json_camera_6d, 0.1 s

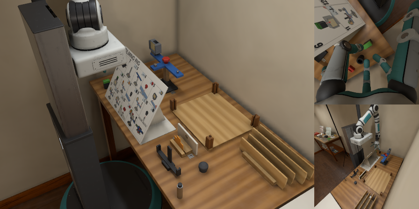R -290 -193 1655, 12 87 48, -39 -40 83, 36, tips 0 -26 147, 111 -36 131, 15 20 147, -15 21 146, -113 -37 129. Base. Camera 1024, -4 -77 -64
{"arm": {"position": [-0.290, -0.193, 1.655], "rotation": [-0.915, 0.282, -0.288, -0.386, -0.402, 0.831], "gripper": 0.036, "thumb": [0.000, -0.026, 0.147], "index": [0.111, -0.036, 0.131], "middle": [0.015, 0.020, 0.147], "ring": [-0.015, 0.021, 0.146], "little": [-0.113, -0.037, 0.129]}, "base": [0.000, 0.000, 0.000]}

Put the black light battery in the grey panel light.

{"arm": {"position": [-0.289, -0.184, 1.662], "rotation": [-0.915, 0.282, -0.288, -0.385, -0.402, 0.830], "gripper": 0.036, "thumb": [0.000, -0.026, 0.147], "index": [0.113, -0.036, 0.129], "middle": [0.015, 0.021, 0.147], "ring": [-0.015, 0.022, 0.147], "little": [-0.114, -0.037, 0.128]}, "base": [0.000, 0.000, 0.000]}
